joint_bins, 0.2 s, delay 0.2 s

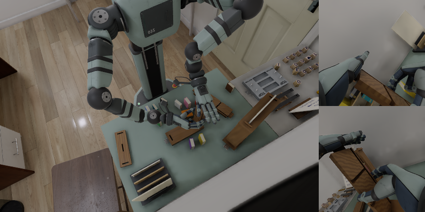R joints 71 32 42 89 -59 2 -18, 497 -14 131, 0 100 -5, 100 1 4, 56, tips 13 6 106, 17 75 106, 2 74 108, -8 36 47. L joints 107 8 61 114 62 60 2, 522 -14 197, 46 -9 -88, -86 19 -47, 25, tips 47 -87 63, 22 -121 81, 3 -129 86, -15 -122 82. Torso joints 767. Base. Camera 744 -269 891, -44 14 -89, 47 88 -9

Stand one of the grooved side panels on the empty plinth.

128 128 128 128 128 128 128 230 128 125 127 129 130 128 130 131 127 128 127 132 128 128 128 128 128 128 128 79 130 128 128 128 128 128 128 128 128 128 128 128 128 128 128 128
